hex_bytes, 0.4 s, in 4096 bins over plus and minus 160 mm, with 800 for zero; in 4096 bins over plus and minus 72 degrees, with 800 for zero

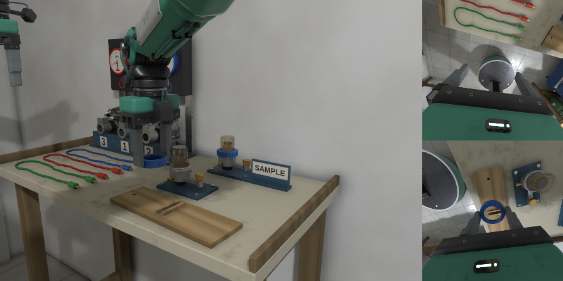R -116 187 626, -1 100 -1, 66 1 75, 57. L -455 43 722, 0 100 -1, 85 -1 -53, 110. Camera 296, 0 24 97, 100 0 0

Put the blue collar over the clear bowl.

8F0A856CC8047F83DE924800800800800800800000
